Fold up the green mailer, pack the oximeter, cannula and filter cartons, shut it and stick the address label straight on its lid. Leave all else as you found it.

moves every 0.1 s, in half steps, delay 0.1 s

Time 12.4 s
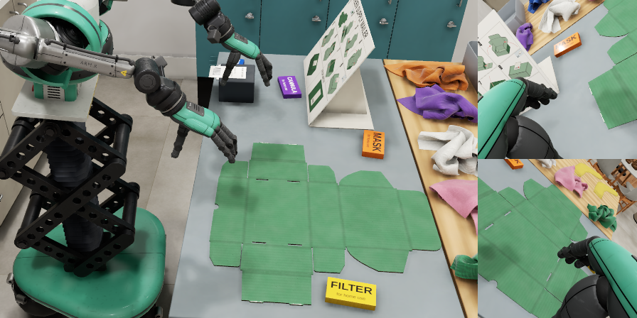C536 R487677494501600500600499508096t515488623i521606624m504606625r487607622l472604602e383604481 L511683584501600500400501492096t515512623i521394624m504394625r487393622l472396602e466651664

hold
E510503
E535510
E568519
E599528
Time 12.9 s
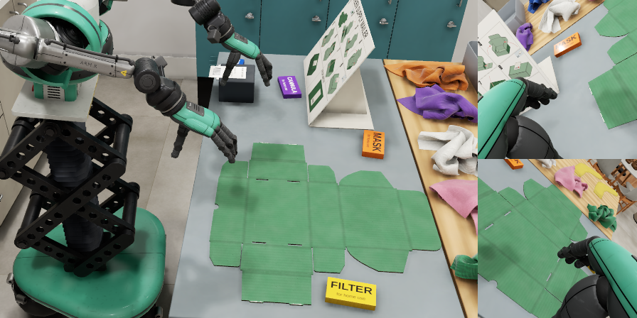C536 R487677494501600500600499508096t515488623i521606624m504606625r487607622l472604602e383604481 L511683584501600500400501492096t515512623i521394624m504394625r487393622l472396602e466651664

E618533
E618533
E600528
E566519
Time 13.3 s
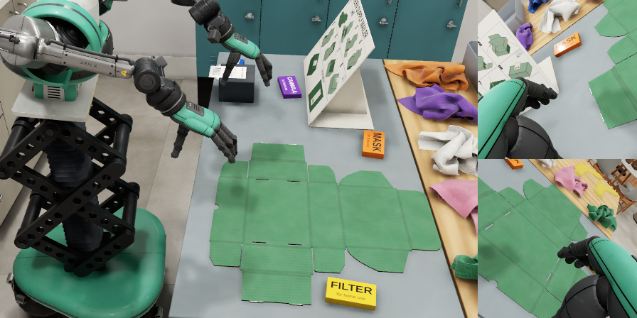C536 R487677494501600500600499508096t515488623i521606624m504606625r487607622l472604602e383604481 L511683584501600500400501492096t515512623i521394624m504394625r487393622l472396602e466651664

hold
hold
hold
hold
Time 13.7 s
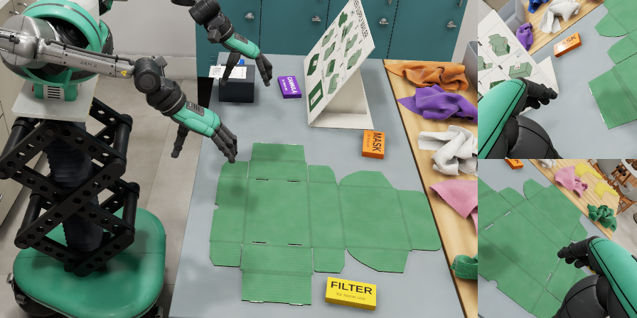C536 R487677494501600500600499508096t515488623i521606624m504606625r487607622l472604602e383604481 L511683584501600500400501492096t515512623i521394624m504394625r487393622l472396602e466651664

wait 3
B500497499
B500490498
B500482496
B500474494
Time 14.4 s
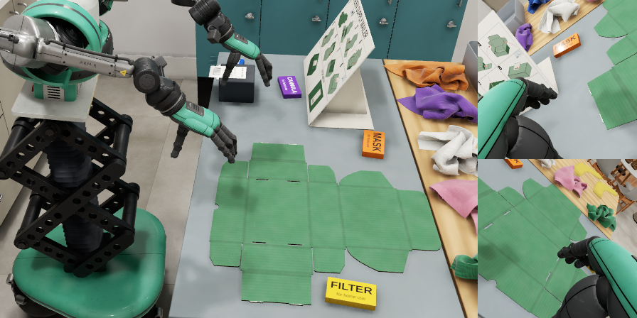C536 R487677493501600500600499507096t515488623i521606624m504606625r487607622l472604602e383604479 L511683583501600500400501492096t515512623i521394624m504394625r487393622l472396602e466651662

B499467492
B499460490
B499455489
B499451488
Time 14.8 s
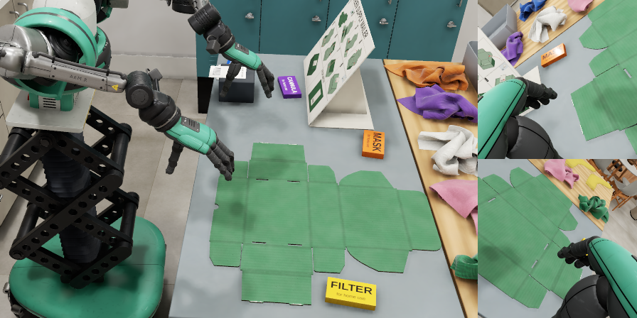C536 R486677476501600500600500505096t515488623i521606624m504606625r487607622l472604602e381604466 L511683566501600500400501495096t515512623i521394624m504394625r487393622l472396602e468651647

L500500498 B499447487
B499445487
B499444487
B499445487
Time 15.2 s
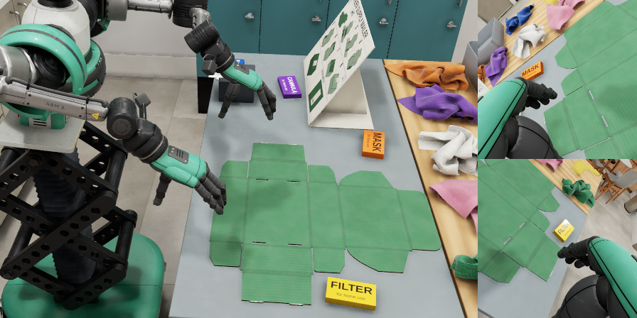C536 R482677451501600500600499502096t515488623i521606624m504606625r487607622l472604602e377604444 L511683540501600500400501498096t515512623i521394624m504394625r487393622l472396602e471651622

B499447487
B499450488
B499454489
B499460490
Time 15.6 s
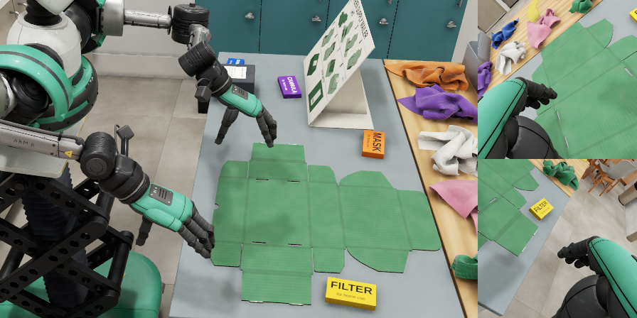C536 R478677424501600500600499498096t515488623i521606624m504606625r487607622l472604602e373604422 L510683512501600501400501502096t515512623i521394624m504394625r487393622l472396602e473651596

B499466491
B499473493
B500481495
B500489498
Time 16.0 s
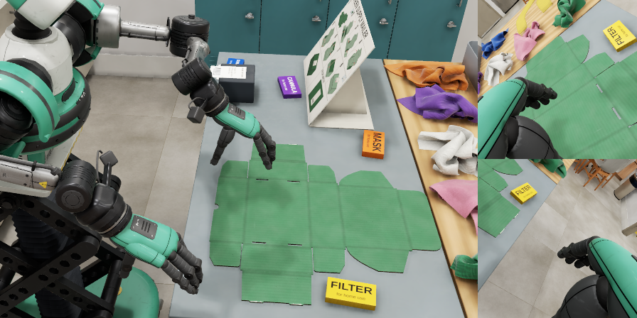C536 R474678407501600500600499495096t515488623i521606624m504606625r487607622l472604602e369604408 L508683494501600501400501505096t515512623i521394624m504394625r487393622l472396602e474651579

R500496506
hold
hold
hold
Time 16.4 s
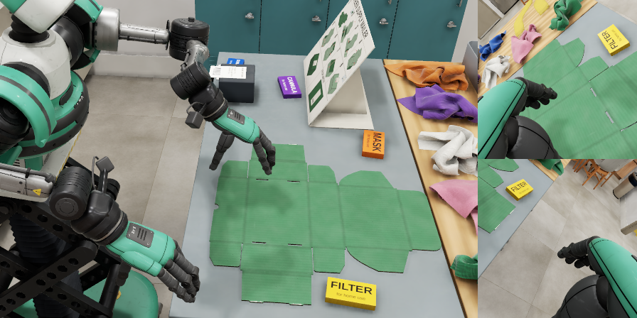C536 R474677404501600500600499495096t515488623i521606624m504606625r487607622l472604602e368604405 L508683491501600500400501505096t515512623i521394624m504394625r487393622l472396602e474651576

hold
hold
L502500504
L511498515500502504500e498508508
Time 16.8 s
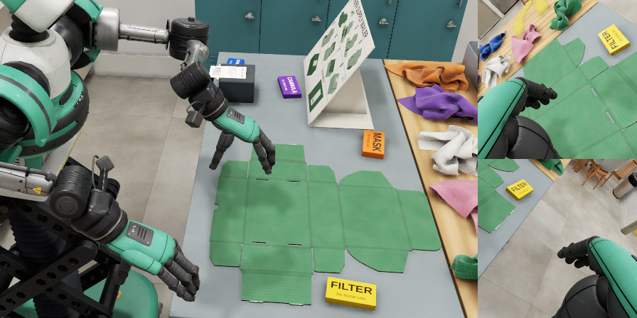C536 R473677404501600500600499495096t515488623i521606624m504606625r487607622l472604602e368604405 L508683491501600500400501505096t515512623i521394624m504394625r487393622l472396602e474651576

L522496531503506510500e497516518
L535496550505510514500e494526530
L546498569505514516500e488534543
L553504593503516518500e483540553
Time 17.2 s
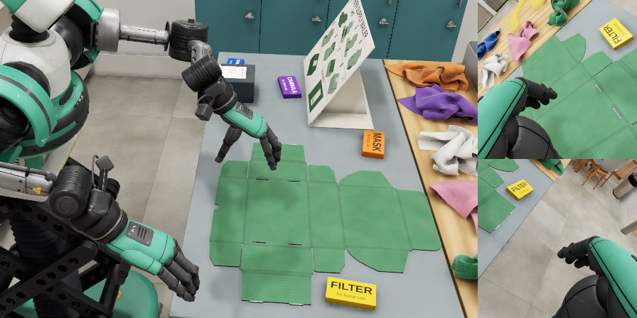C536 R473677404501600500600499495096t515488623i521606624m504606625r487607622l472604602e368604405 L512683497495600502401495509096t515512623i521394624m504394625r487393622l472396602e473654580

L559508617503518520500e477542559
L560514637503522520500e472544564
L555520651501524518500e466544566
L547526662501524514500e462540566
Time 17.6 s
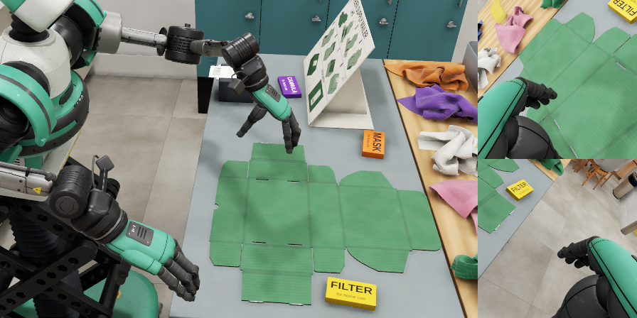C536 R473677404501600500600499495096t515488623i521606624m504606625r487607622l472604602e368604405 L524684521481598506404480522096t515512623i521394624m504394625r487393622l472396602e469662592

L537526664501522510500e460534564
L525524657502522506500e459528558
L514522641502520504500e463522548
L507518620502518502500e468514540
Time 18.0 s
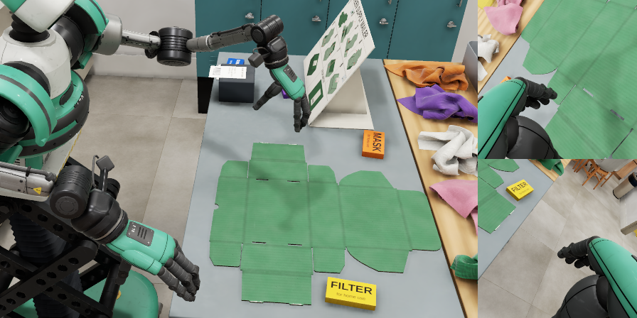C536 R474677404501600500600499495096t515488623i521606624m504606625r487607622l472604602e368604405 L531690555474596510411472537096t515512623i521394624m504394625r487393622l472396602e461670605

L501512592502512500500e474510530
L499508558502508500500e483506519
L499504526
L500502506
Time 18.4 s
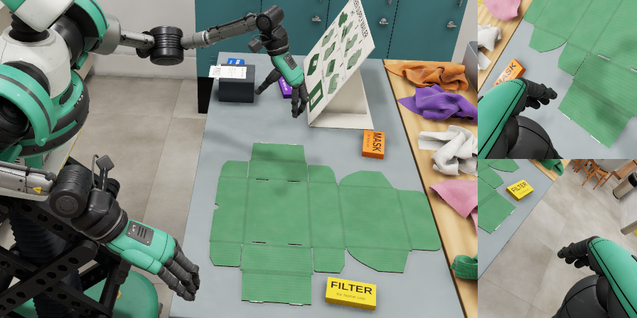C536 R473677404501600500600499495096t515488623i521606624m504606625r487607622l472604602e368604405 L532693575475596514416471545096t515512623i521394624m504394625r487393622l472396602e455672612

hold
hold
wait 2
R502500502500498500500
R508504502500496502500e507512490
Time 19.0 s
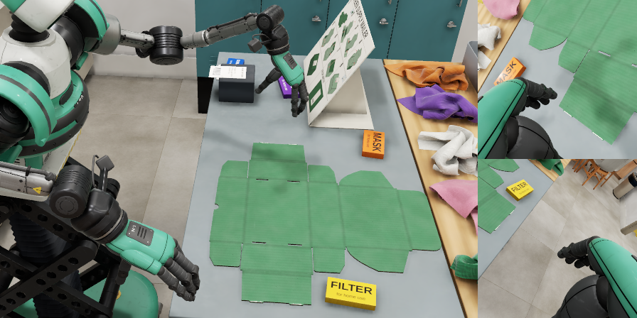C536 R473677404501600500600499495096t515488623i521606624m504606625r487607622l472604602e368604405 L532693576474596514416471545096t515512623i521394624m504394625r487393622l472396602e455672612

R514508503500496502500e513520481
R518510505498494502500e517528477
R522510507498492504500e522534473
R529514508498490504500e530544468
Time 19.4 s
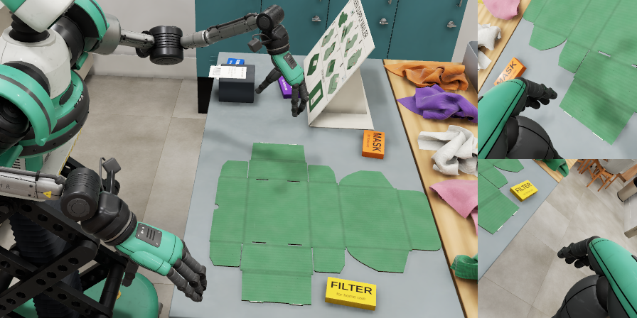C536 R477679405499600499600501499096t515488623i521606624m504606625r487607622l472604602e371608402 L532693576474596514416471545096t515512623i521394624m504394625r487393622l472396602e455672612

R535516508496488504500e536550466
R541518512496488504500e544558465
R545518513496488504500e552564467
R549518517494490504500e560568471
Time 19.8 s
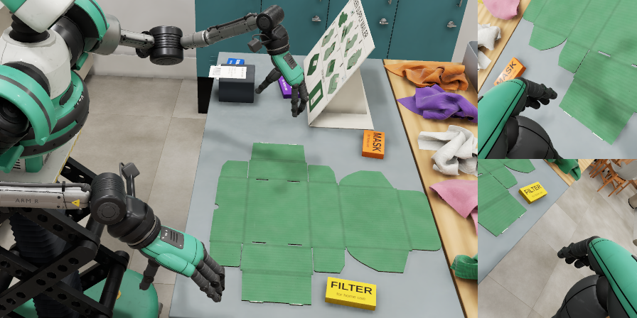C536 R484683407495600497600505507096t515488623i521606624m504606625r487607622l472604602e378618395 L532693576474596514416471545096t515512623i521394624m504394625r487393622l472396602e455673612

R553516521494490504500e563576474
R558518525494492504500
R560518529494494504500
R562518533494494504500
